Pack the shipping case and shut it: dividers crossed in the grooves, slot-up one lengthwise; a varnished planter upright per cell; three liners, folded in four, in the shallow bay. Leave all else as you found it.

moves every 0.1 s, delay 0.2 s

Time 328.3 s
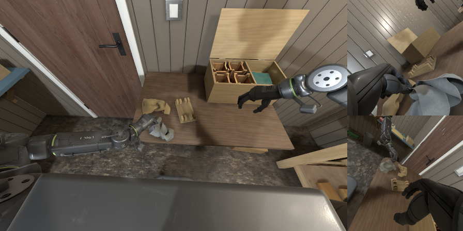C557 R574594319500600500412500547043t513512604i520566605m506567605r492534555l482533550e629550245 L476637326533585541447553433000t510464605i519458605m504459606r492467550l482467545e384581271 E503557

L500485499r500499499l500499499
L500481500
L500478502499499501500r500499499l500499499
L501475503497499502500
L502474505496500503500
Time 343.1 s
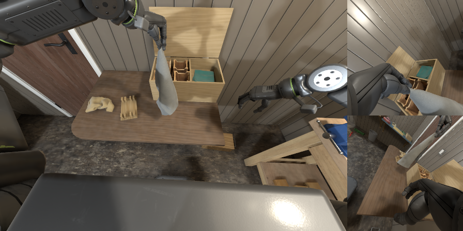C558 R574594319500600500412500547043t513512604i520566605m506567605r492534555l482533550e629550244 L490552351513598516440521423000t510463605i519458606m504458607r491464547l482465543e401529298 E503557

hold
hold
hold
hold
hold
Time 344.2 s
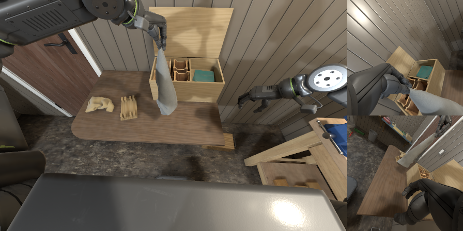C558 R574594319500600500412500547043t513512604i520566605m506567605r492534555l482533550e629550244 L490552351513598516440521423000t510463605i519458606m504458607r491464547l482465543e401529298 E503557

L499500498500501500500
R497500499501501501500
R497499500501501501500 L500500498500502500500
R497499500501501501500 L500499498500503500500
R497499500501501501500 L500499498500504500500
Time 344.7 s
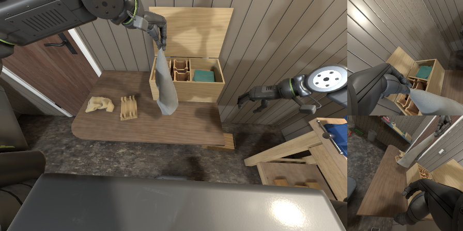C558 R573594319500600500412499548043t513512604i520566605m506567605r492534555l482533550e629550244 L490552350513598516439521424000t510463605i519458606m504458607r491464547l482465543e401529298 E503557

R496500500501502501500 L500500498500505500500
R496500499501502501500 L500500497500506500500
R495500499501502501500 L500500497500507500500
R495500500501503502500 L500500497500507501500
R494500500502503502500 L501500497500508501500
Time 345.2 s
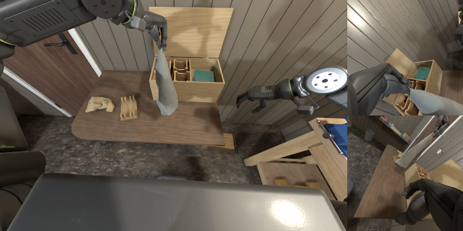C558 R572594320498600502414497551043t513512604i520566605m506567605r492534555l482533550e629550244 L491552350514598515433521429000t510463605i519458606m504458607r491464547l482465543e401530298 E503557

R494500500502503502500 L501500497500510501500
R493500500502503502500 L501500496500511500500
R493500501502503502500 L501500496500512500500
R492500501502504502500 L501500496500512500500
R492500501502504502500 L501500496500513501500
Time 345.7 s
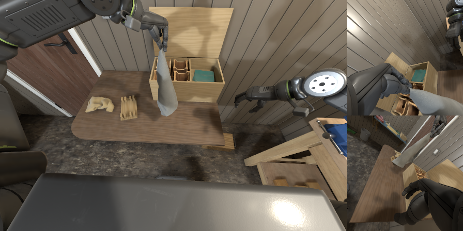C557 R570595320495600504416494554043t513512604i520566605m506567605r492534555l482533550e629550243 L491552349515598513425520437000t510463605i519458606m504458607r491464547l482465543e400532299 E503557

R492500501502504503500 L502501496499513501500
R491500501503504503500 L502501495499514501500
R491500501503505503500 L502500495499514501500
R490500501503505503500 L502500495500514501500
R490501501503506503500 L502501496500513501500
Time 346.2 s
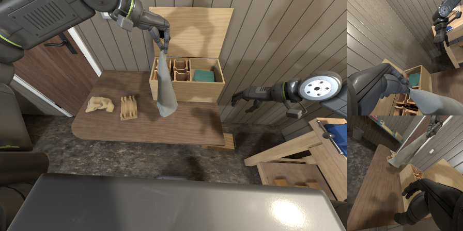C558 R567595321492599507419489558043t513512604i520566605m506567605r492534555l482533550e629551243 L492552348516598510414518452000t510463605i519458605m504458607r491464547l482465543e401535300 E503557

R490501501503506504500 L502500496500513500500
R489501501503505504500 L502501496500513500500e506503505
R490501501503505504500 L502500496500514500500
R490501501503505503500 L502500495500514501500
R490500501503505503500 L502500495499514501500
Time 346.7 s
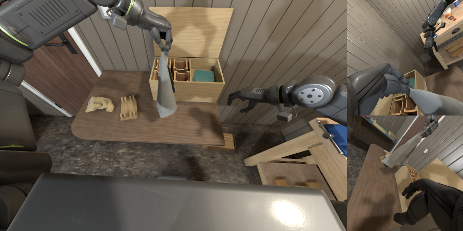C558 R563595322488599512425483564043t513512604i520566605m506567605r492534555l482533550e629551243 L493553346516598506406518470000t510463605i519458605m504457607r491464547l482465543e403537302 E503557

R490500501503505503500 L502501495499513501500
R491500500502504503500 L501501496499513501500
R491500500502504503500 L502500496500513501500
R492500500502504503500 L502500496500513501500
R492500500502504502500 L502501496500512501500
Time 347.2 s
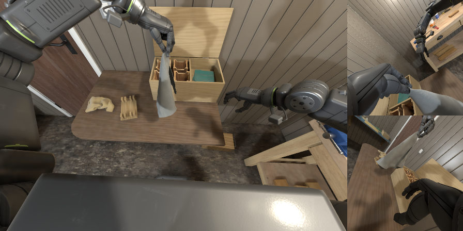C558 R559596323485597517430477568043t513512604i520566605m506567605r492534555l482533550e629551244 L494553345516599502402516488000t510463605i519458605m504457607r491464547l482465543e407538305 E503557

R493500500502503502500 L501501496500511500500
R493500501502503502500 L501500496500511500500
R494500501502503502500 L501500496500510500500e507498504
R494500500502503502500 L501500497500509501500e507495503
R495500500 L501500497500507501500
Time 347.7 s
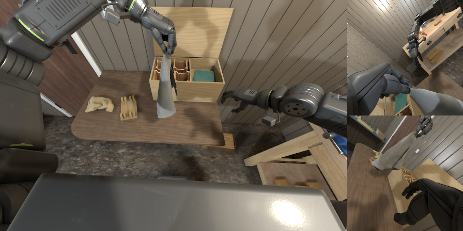C558 R556596324482596520435473571043t513512604i520566605m506567605r492534555l482533550e629551245 L495554343515599500401515505000t510463605i519458605m504457607r491464547l482465543e410540307 E503557

R495500499501502501500 L500500498500506501500e506493502
R496500500501502501500 L500499497500505500500
R496500500501502501500 L500500498500504500500
R497500500501502501500 L500500498500503500500
R497500499 Le503495501
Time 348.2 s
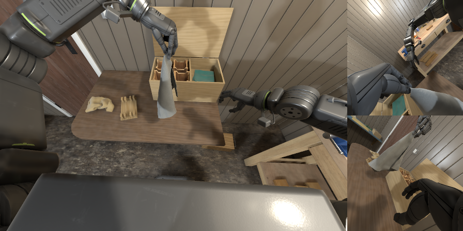C558 R554596324481596522438471573043t513512604i520566605m506567605r492534555l482533550e629552245 L496554343514599498402514515000t510463605i519458605m504457607r491464547l482465543e411538307 E503557

L499500498500502500500
R498499499 L499499498e501492499
R498499499501501500500 L499499498500501500500
hold
L500499499500501500500
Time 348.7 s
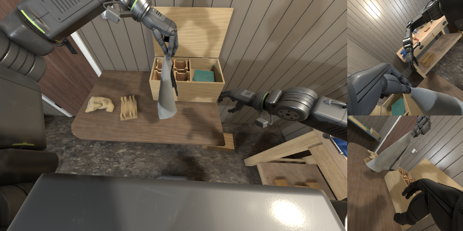C558 R553596325481595523439470573043t513512604i520566605m506567605r492534555l482533550e629552246 L496554343514599497403514518000t510463605i519458605m504457607r491464547l482465543e412536307 E503557

R498500499
hold
hold
hold
hold
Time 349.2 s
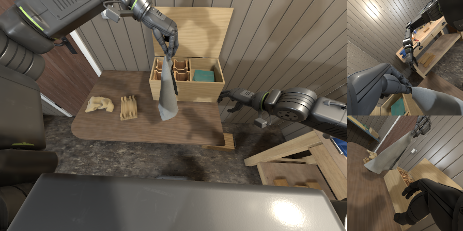C558 R553596325481595524440469574043t513512604i520566605m506567605r492534555l482533550e629552246 L496554343514599497403514519000t510463605i519458605m504457607r491464547l482465543e412535307 E503557

hold
hold
hold
hold
hold
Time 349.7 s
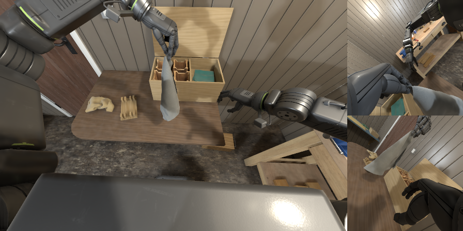C558 R553596325481595524440469574043t513512604i520566605m506567605r492534555l482533550e629552246 L496554343514599497403514518000t510463605i519458605m504457607r491464547l482465543e412535307 E503557

hold
hold
hold
hold
hold
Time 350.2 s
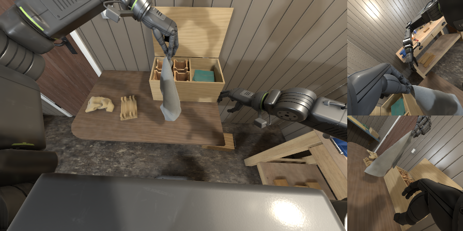C558 R553596325481595524440469574043t513512604i520566605m506567605r492534555l482533550e629552246 L496554343514599497403514518000t510463605i519458605m504457607r491464547l482465543e412535307 E503557

hold
hold
hold
hold
hold
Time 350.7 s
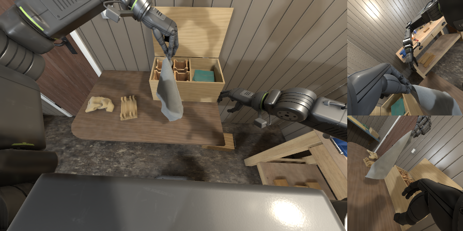C558 R553596325481595524440469574043t513512604i520566605m506567605r492534555l482533550e629552246 L496554343514599497403514518000t510463605i519458605m504457607r491464547l482465543e412535307 E503557

hold
hold
hold
hold
hold
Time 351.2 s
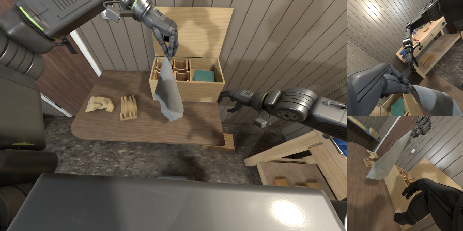C558 R553596325481595524440469574043t513512604i520566605m506567605r492534555l482533550e629552246 L496554343514599497403514518000t510463605i519458605m504457607r491464547l482465543e412535307 E503557

hold
hold
hold
hold
hold
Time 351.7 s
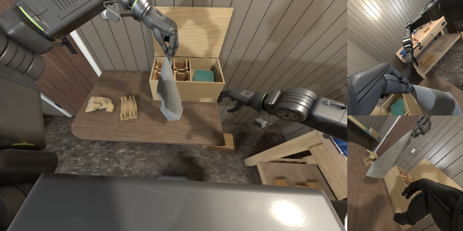C558 R553596325481595524440469574043t513512604i520566605m506567605r492534555l482533550e629552246 L496554343514599497403514518000t510463605i519458605m504457607r491464547l482465543e412535307 E503557

hold
hold
hold
hold
hold
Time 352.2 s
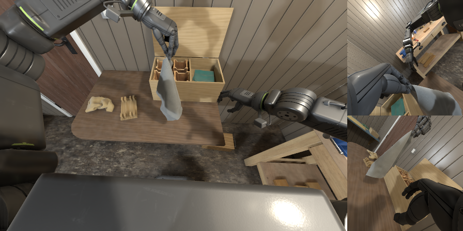C558 R553596325481595524440469574043t513512604i520566605m506567605r492534555l482533550e629552246 L496554343514599497403514518000t510463605i519458605m504457607r491464547l482465543e412535307 E503557

hold
hold
hold
hold
hold
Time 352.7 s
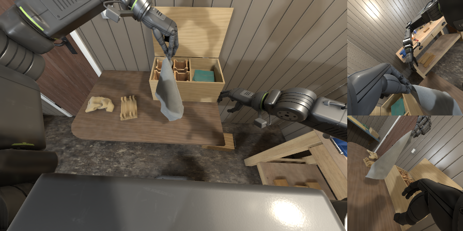C558 R553596325481595524440469574043t513512604i520566605m506567605r492534555l482533550e629552246 L496554343514599497403514518000t510463605i519458605m504457607r491464547l482465543e412535307 E503557

hold
hold
hold
hold
hold
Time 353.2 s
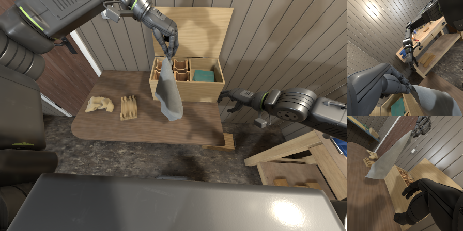C558 R553596325481595524440469574043t513512604i520566605m506567605r492534555l482533550e629552246 L496554343514599497403514518000t510463605i519458605m504457607r491464547l482465543e412535307 E503557

hold
hold
hold
hold
hold
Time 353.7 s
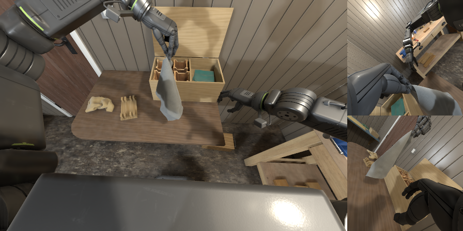C558 R553596325481595524440469574043t513512604i520566605m506567605r492534555l482533550e629552246 L496554343514599497403514518000t510463605i519458605m504457607r491464547l482465543e412535307 E503557

hold
hold
hold
hold
hold
hold
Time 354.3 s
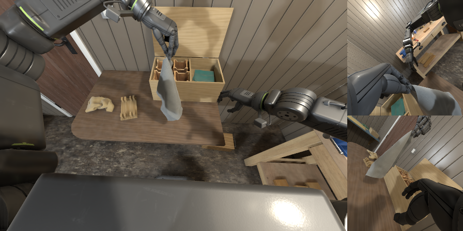C558 R553596325481595524440469574043t513512604i520566605m506567605r492534555l482533550e629552246 L496554343514599497403514518000t510463605i519458605m504457607r491464547l482465543e412535307 E503557

hold
hold
hold
hold
hold
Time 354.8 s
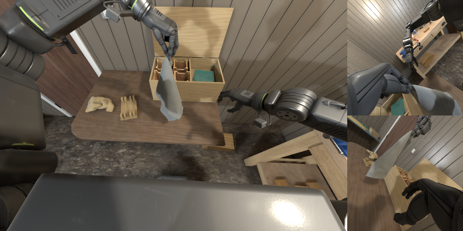C558 R553596325481595524440469574043t513512604i520566605m506567605r492534555l482533550e629552246 L496554343514599497403514518000t510463605i519458605m504457607r491464547l482465543e412535307 E503557

hold
hold
hold
hold
hold
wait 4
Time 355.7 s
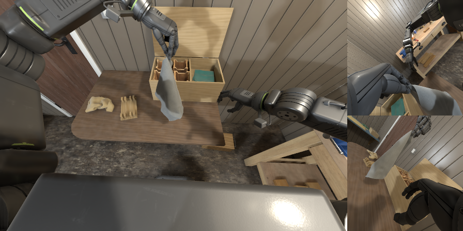C558 R553596325481595524440469574043t513512604i520566605m506567605r492534555l482533550e629552246 L496554343514599497403514518000t510463605i519458605m504457607r491464547l482465543e412535307 E503557

hold
hold
hold
hold
hold
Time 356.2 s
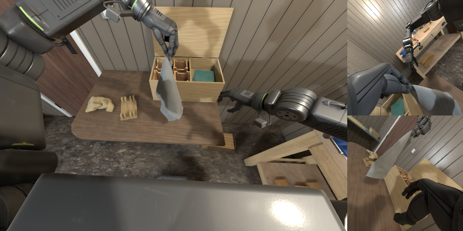C558 R553596325481595524440469574043t513512604i520566605m506567605r492534555l482533550e629552246 L496554343514599497403514518000t510463605i519458605m504457607r491464547l482465543e412535307 E503557

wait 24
R499499499500500501500 L498499498
R499499500
R498499501499500501500 L498499497
R498499501499500501500
R497499502498500501500 L499500497
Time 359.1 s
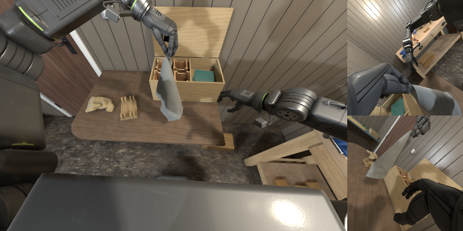C558 R553596325480595524440469574043t513512604i520566605m506567605r492534555l482533550e629552246 L496554342514599497403514518000t510463605i519458605m504457607r491464547l482465543e412535307 E503557

R496499503498500502500 L499500497500501500500
R495498505497500503500 L498500497
R494498506497500503500 L498499497
R493498507496500504500 L498499497
R491498508495501505500 L498499496
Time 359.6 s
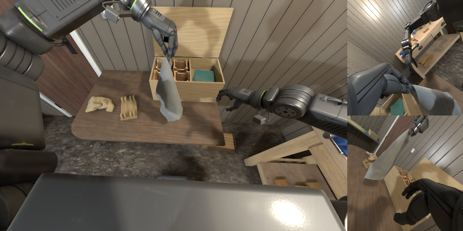C558 R551596327477595520441470575043t513512604i520566605m506567605r492534555l482533550e629552249 L496554342514599497403514519000t510463605i519458605m504457607r491464547l482465543e411535307 E503557

R491498510494501506500 L498499496500501501500
R489498511494501506500 L497499495
R489498513493500506500
R488498514493500507500e494497523 L497500495
R486497516492500508500e493496526 L497500495
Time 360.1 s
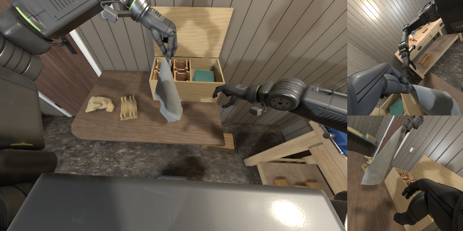C558 R548596331470595512444472578043t513512604i520566605m506567605r492534555l482533550e627552256 L495554340513599497403513520000t510463605i519458605m504457607r491464547l482465543e411535307 E503557

R485497517491501509500 L497500495501501500500
R484497518490501509500 L497499494
R483498518490501510500 L497499494
R482498518490501510500 L497499494500501501500
R481498518489501511500 L497499494
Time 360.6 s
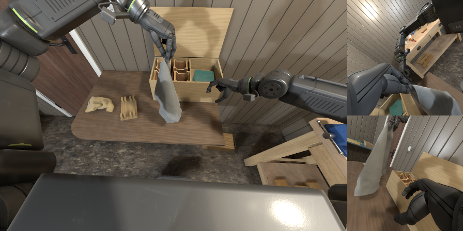C558 R541595338458591500447476582043t513512604i520566605m506567605r492534555l482533550e624551266 L494554339513599498403513521000t510463605i519458605m504457607r491464547l482465543e409535306 E503557

R480497518489501511500 L497499494
R479498517489501511500 L497500494500501500500
R478498516489501510500 L497500494500501500500
R476499516489501510500 L497500494
R474499515489501511500 L497499494500501501500
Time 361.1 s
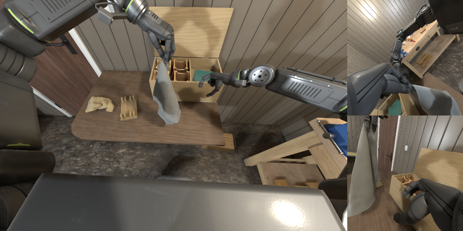C558 R533594345445582486452482586043t513512604i520566605m506567605r492534555l482533550e618554276 L493554337512599497403512522000t510463605i519458605m504457607r491464547l482465543e408535305 E503557

R473500514489501511500 L497499494
R473500513490501511500e480509524 L498499494
R473500512490501510500e480510522 L498499494500501500500
R474500511491501509500 L498499494
R475500510491501509500 L497499494500501500500
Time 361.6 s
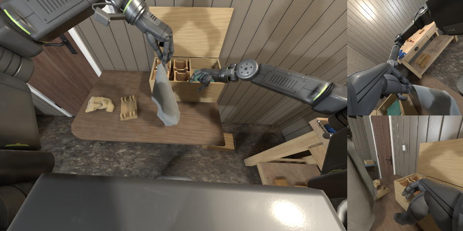C558 R521594352432569473455489589043t513512604i520566605m506567605r492534555l482533550e611558286 L492554335511599497403511523000t510463605i519458605m504457607r491464547l482465543e407535304 E503557

R478500509492501508500 L498500495500501500500
R479500509492501508500 L498500495
R481500508493501507500 L498500496500501501500
R483500507493501507500 L498499496
R485500505494501506500 L499499496
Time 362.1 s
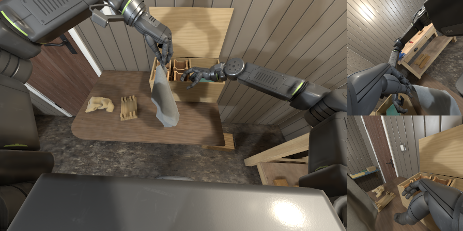C558 R511594356425557467456495590043t513512604i520566605m506567605r492534555l482533550e603563292 L492554333511599497404511524000t510463605i519458605m504457607r491464547l482465543e406536304 E503557

R486499504495500505500 L499499495
R488499504496500504500
R490499503497500504500 L499500496500501500500
R492500503497501503500 L499500497
R494500502 L499500497
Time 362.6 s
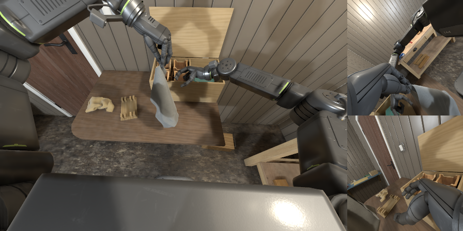C558 R506594358421550463457498590043t513512604i520566605m506567605r492534555l482533550e599566295 L491554332510599497404511525000t510463605i519459605m504457607r491464547l482465543e406536303 E503557

R496500501498501501500
R497499500499500501500 L499499497
hold
R498499499
hold
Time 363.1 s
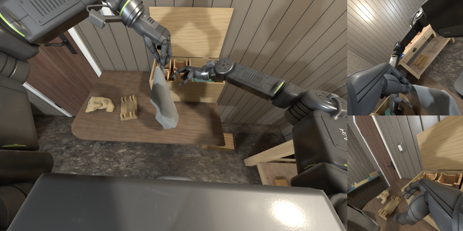C558 R505594358420547462457500590043t513512604i520566605m506567605r492534555l482533550e597567296 L491554331510599497404511525000t510463605i519459605m504457607r491464547l482465543e406536303 E503557

hold
hold
hold
hold
hold
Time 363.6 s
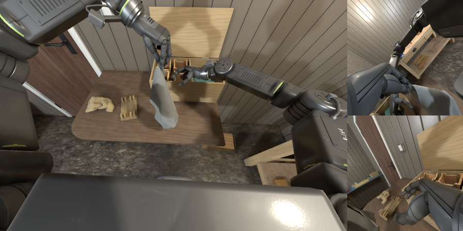C558 R504594359420547462457500590043t513512604i520566605m506567605r492534555l482533550e597568296 L491554331510599497404511525000t510463605i519459605m504457607r491464547l482465543e406536303 E503557

R501499498 L501499498
hold
hold
hold
R500500499
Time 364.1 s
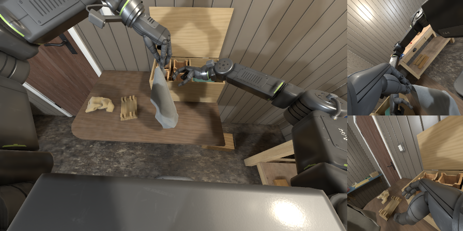C558 R505594358420547462457500590043t513512604i520566605m506567605r492534555l482533550e597567296 L491554331510599497404511525000t510463605i519459605m504457607r491464547l482465543e406536303 E503557

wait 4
R499499498
R499500497499500501500
R497501495499501501500
R496503493t500501500
R495504491500501501500
R494505490500502501500
R493506489499502502500e501502499
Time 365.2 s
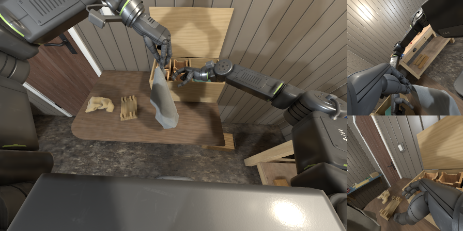C558 R504595357419546463458500591042t513512605i520566605m506567605r492534555l482533550e597568296 L491554331510599497404511525000t510463605i519459605m504457607r491464547l482465543e406536303 E503557

R493506488499502502500t500501500
R492506487499502502500m500499500
R492507487499502502500
R492507487
R492507487499502502500
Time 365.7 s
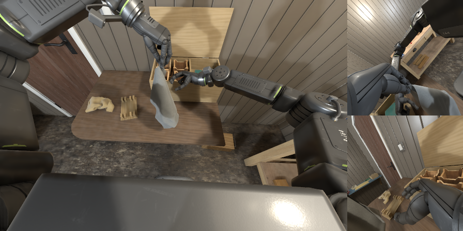C558 R500597352417543465461500592041t513513605i520566605m506566605r492534555l482533550e599569295 L491554331510599497404511525000t510463605i519459605m504457607r491464547l482465543e406536303 E503557

R492507488i500499500
R492506488499502501500
R494505490500502501500
R495503492
R497502494500501501500
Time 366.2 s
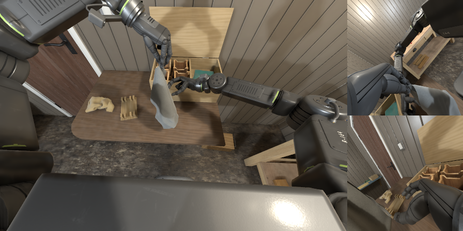C558 R497600348415541466463500593040t513513605i520566605m506566605r492534555l482533550e599570294 L491554331510599497404511525000t510463605i519459605m504457607r491464547l482465543e406536303 E503557

R498501496
hold
R499500498
hold
hold
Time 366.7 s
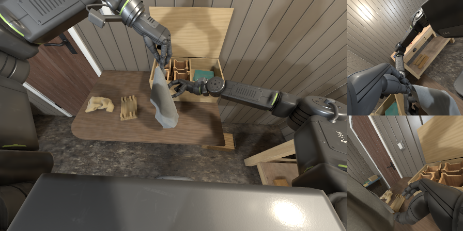C558 R496601347415540467464500593040t513513605i520566605m506566605r492534555l482533550e599570294 L491554331510599497404511525000t510463605i519459605m504457607r491464547l482465543e406536303 E503557

hold
R499499498t500501500
R498499497
R497498495t500505500i500498500m500498500
R496498494t500502500
R495498493t500503500
R494498494t500508499i500496500m500496500r500500498l500500499
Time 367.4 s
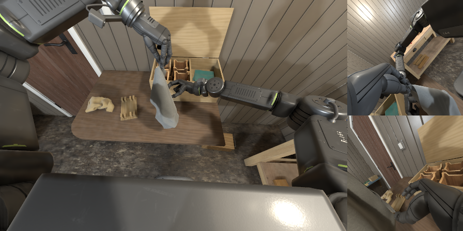C558 R495601346415540467464500593036t513516605i520564605m506564605r492534555l482533550e599570294 L491554331510599497404511525000t510463605i519459605m504457607r491464547l482465543e406536303 E503557

R493498494t500501500i500499500m500499500r500500501l500499500
R492499495t500505499i500497500m500497500r500500499
R492500496t499498500i500499500r500500501l500500501
R492499497t499500500i500498500m500498500
R492499497t500501500
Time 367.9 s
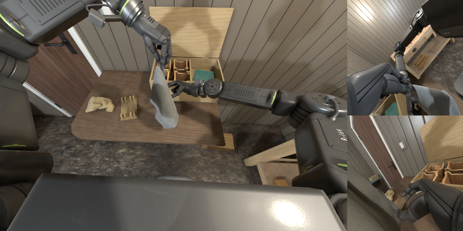C558 R492601344415540467464500593028t513520604i520561605m506561605r492534555l482533550e598568295 L491554331510599497404511525000t510463605i519459605m504457607r491464547l482465543e406536303 E503557

R491499497t501507499i500497499m500497499r500500498l500500498
R491499497t500499500i501500500m499500500r499500500l501500500
R492499498t500503500i500498500m500498500r500500499l500500499
R494499498t500498501i500500501r500500501l500500501
Rt500502500m500499500
